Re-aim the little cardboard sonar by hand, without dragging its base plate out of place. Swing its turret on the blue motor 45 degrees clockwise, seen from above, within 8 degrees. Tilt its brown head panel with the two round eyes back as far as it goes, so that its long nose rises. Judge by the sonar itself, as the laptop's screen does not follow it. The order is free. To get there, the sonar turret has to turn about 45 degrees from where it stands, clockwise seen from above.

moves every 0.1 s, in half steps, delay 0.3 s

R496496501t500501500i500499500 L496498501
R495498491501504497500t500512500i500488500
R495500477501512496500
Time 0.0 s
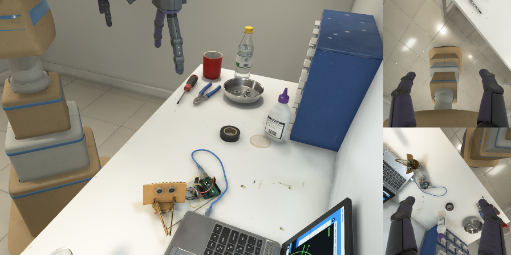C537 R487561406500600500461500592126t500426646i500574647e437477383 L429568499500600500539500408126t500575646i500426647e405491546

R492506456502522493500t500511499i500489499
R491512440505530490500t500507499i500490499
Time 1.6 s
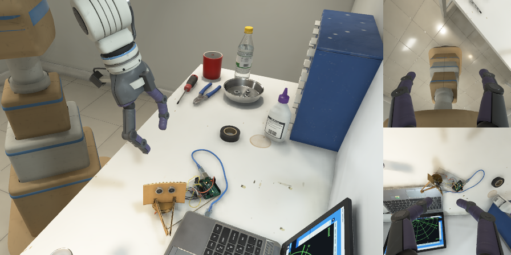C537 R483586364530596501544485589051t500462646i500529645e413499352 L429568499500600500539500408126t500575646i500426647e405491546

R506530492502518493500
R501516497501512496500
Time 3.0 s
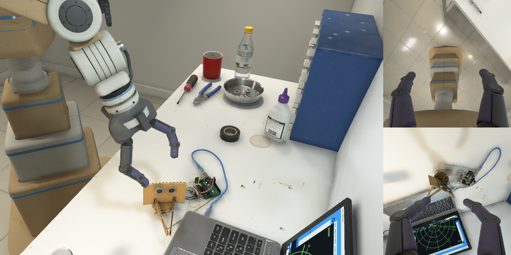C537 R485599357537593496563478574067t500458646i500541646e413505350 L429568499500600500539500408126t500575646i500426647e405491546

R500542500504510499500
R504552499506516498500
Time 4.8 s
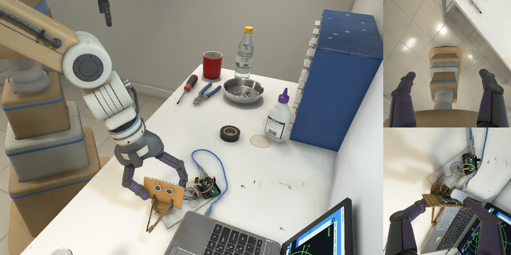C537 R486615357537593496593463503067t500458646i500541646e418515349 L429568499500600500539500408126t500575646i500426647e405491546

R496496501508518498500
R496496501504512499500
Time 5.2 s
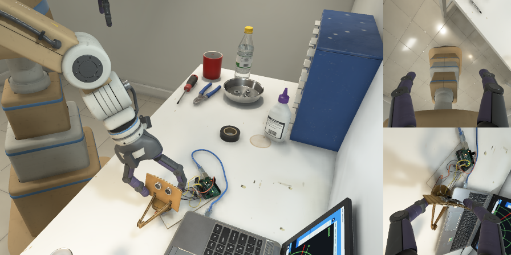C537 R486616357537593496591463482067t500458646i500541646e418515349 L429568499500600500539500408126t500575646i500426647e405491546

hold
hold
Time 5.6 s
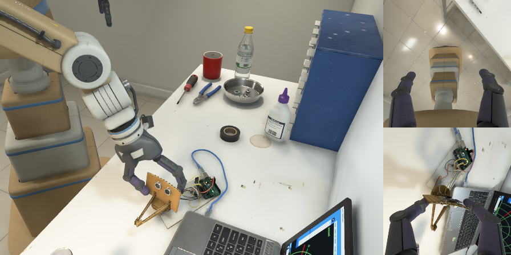C537 R486616357537593496590463477067t500458646i500541646e418515349 L429568499500600500539500408126t500575646i500426647e405491546

R513456500486466502500
R521454493486466502500
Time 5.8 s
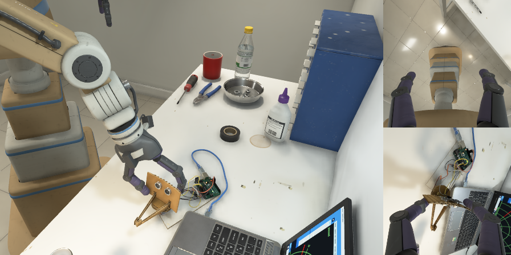C537 R486615357537593496590463479067t500458646i500541646e418515349 L429568499500600500539500408126t500575646i500426647e405491546

R529462493488468502500
R532472496490474501500
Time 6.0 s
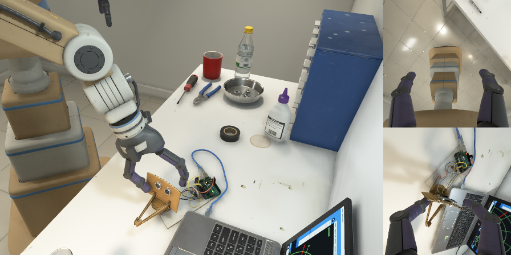C537 R487612358537593496592463492067t500458646i500541646e418514349 L429568499500600500539500408126t500575646i500426647e405491546

R527486504492482501500
R520494510496488499500
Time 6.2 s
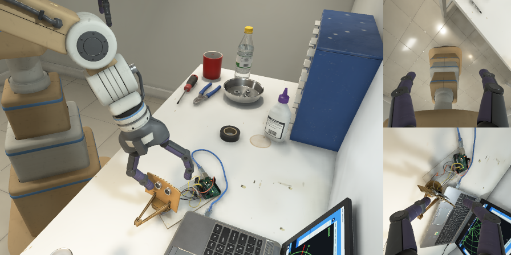C537 R490607357537593496593463506067t500458646i500541646e417513349 L429568499500600500539500408126t500575646i500426647e405491546

R513498515497494499500
R509498516
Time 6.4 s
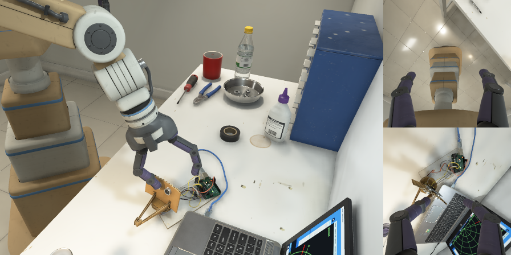C537 R494605357537593496592464515067t500458646i500541646e419514350 L429568499500600500539500408126t500575646i500426647e405491546

R511502522
R512504524
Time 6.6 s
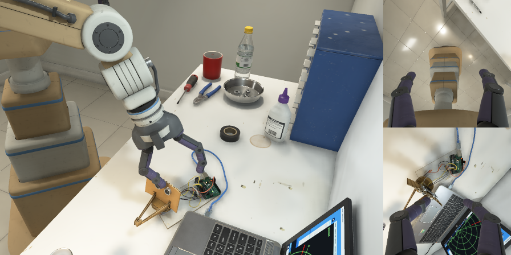C537 R496605358537593497591464519067t500458646i500541646e421516350 L429568499500600500539500408126t500575646i500426647e405491546

R512506524
R508506518
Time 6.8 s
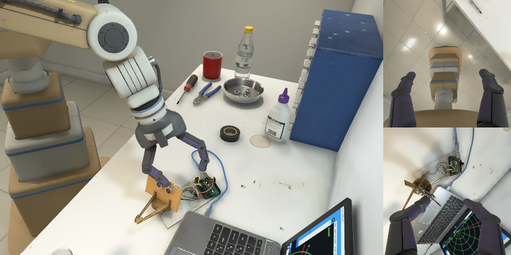C537 R497605360537593496591464519067t500458646i500541646e422517350 L429568499500600500539500408126t500575646i500426647e405491546

R504504513
R501500508
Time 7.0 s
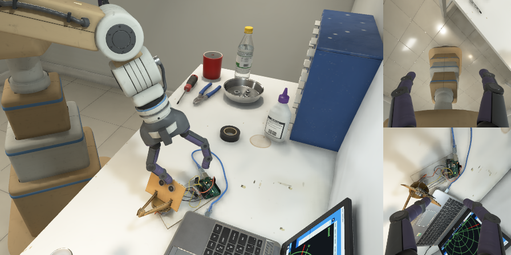C537 R499606362537593496591464519067t500458646i500541646e423520351 L429568499500600500539500408126t500575646i500426647e405491546

R496492501
R494484494
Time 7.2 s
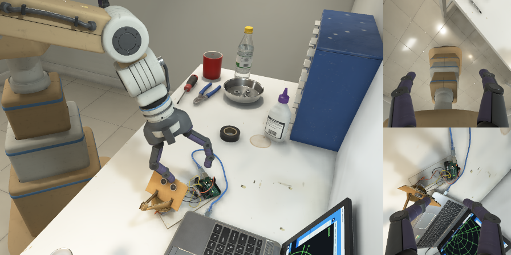C537 R500607364537593496591464519067t500458646i500541646e425522352 L429568499500600500539500408126t500575646i500426647e405491546

R492474488
R489470487
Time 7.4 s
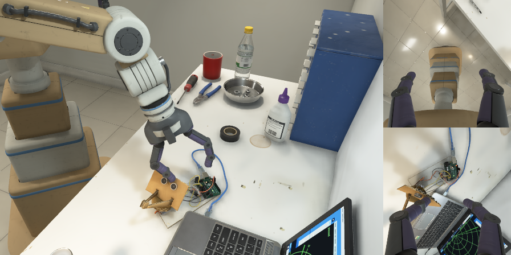C537 R500607364537593496591464519067t500458646i500541646e425522352 L429568499500600500539500408126t500575646i500426647e405491546

R493480490
R495490497
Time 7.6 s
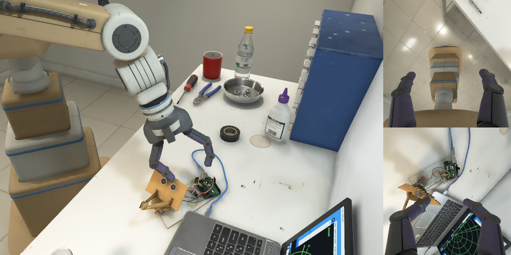C537 R500606363537593496591464519067t500458646i500541646e425521352 L429568499500600500539500408126t500575646i500426647e405491546

hold
hold
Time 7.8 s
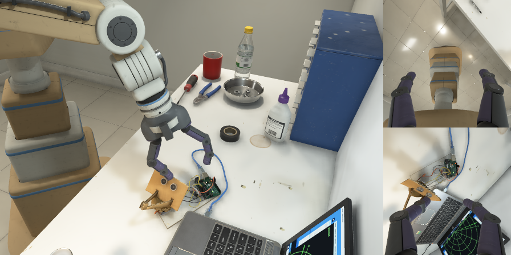C537 R499603362538593496591464519067t500458646i500541646e423519351 L429568499500600500539500408126t500575646i500426647e405491546

R489478504t500494500i500506500
R477458507t500483500i500518500
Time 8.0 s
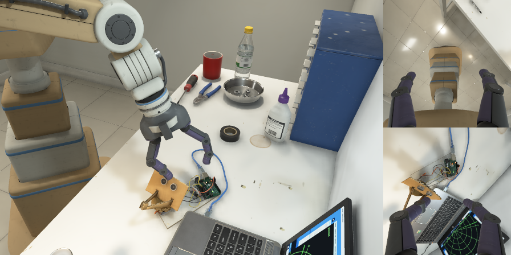C537 R499603362537593496591464519067t500458646i500541646e423519351 L429568499500600500539500408126t500575646i500426647e405491546

R459438515t500472500i500529500
R448430523t500476501i500527500
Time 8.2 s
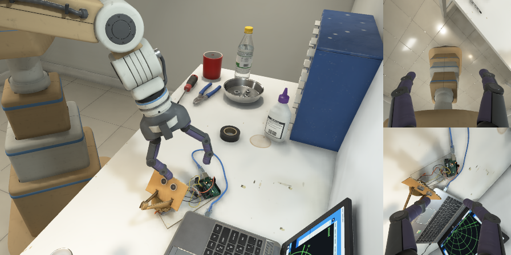C537 R499602362537593496591464519067t500458646i500541646e423519351 L429568499500600500539500408126t500575646i500426647e405491546

R449440525
R460460521t500492499
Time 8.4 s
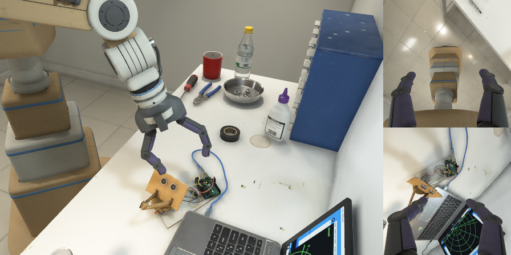C537 R496597363538593496591464519088t500447646i500551647e421516350 L429568499500600500539500408126t500575646i500426647e405491546

R478478511t500496499
Rt500499499
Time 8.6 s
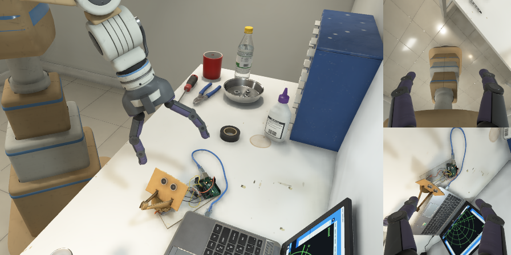C537 R490590365538592496591463519125t500429647i500571647e416511349 L429568499500600500539500408126t500575646i500426647e405491546

hold
R497498503t500501500
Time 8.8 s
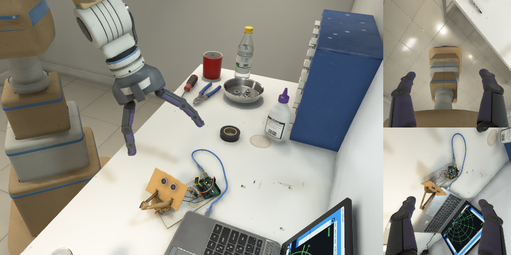C537 R487586367538592496591463519126t500426646i500574647e413508349 L429568499500600500539500408126t500575646i500426647e405491546

hold
hold
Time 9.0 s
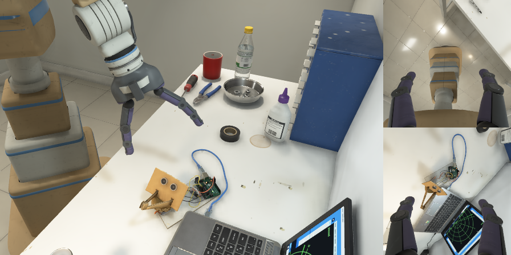C537 R487586367538593496591464519126t500425646i500574647e413507349 L429568499500600500539500408126t500575646i500426647e405491546

hold
hold
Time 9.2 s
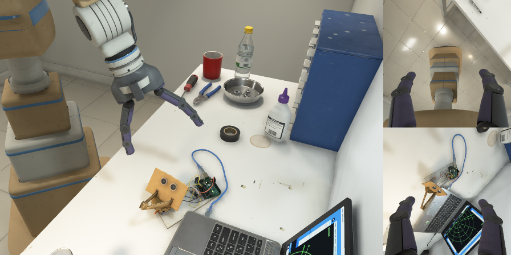C537 R487587367537593496591464519126t500426646i500574647e413507349 L429568499500600500539500408126t500575646i500426647e405491546

hold
hold
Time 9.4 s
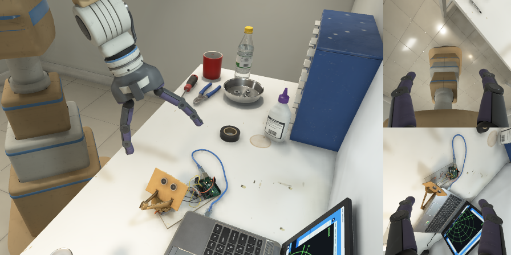C537 R487586367537593496591464519126t500425646i500574647e413507349 L429568499500600500539500408126t500575646i500426647e405491546

hold
hold
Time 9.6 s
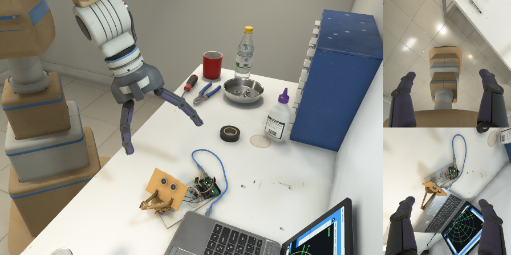C537 R487587367537593496591464519126t500426646i500574647e413507349 L429568499500600500539500408126t500575646i500426647e405491546

hold
hold
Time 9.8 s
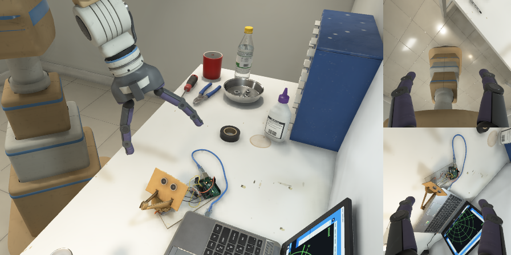C537 R487587367537593496591464519126t500425646i500574647e413507349 L429568499500600500539500408126t500575646i500426647e405491546

hold
hold
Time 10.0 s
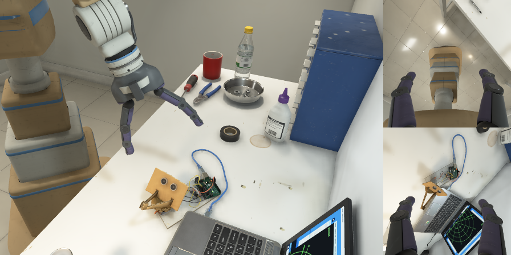C537 R487587367537593496591464519126t500426646i500574647e413507349 L429568499500600500539500408126t500575646i500426647e405491546

hold
hold
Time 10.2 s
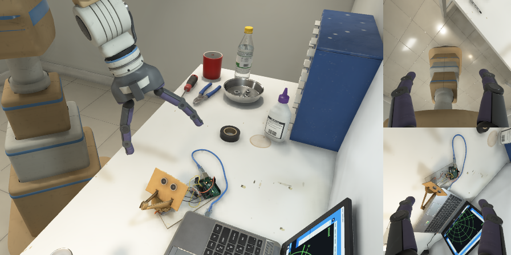C537 R487587367537593496591464519126t500426646i500574647e413507349 L429568499500600500539500408126t500575646i500426647e405491546

hold
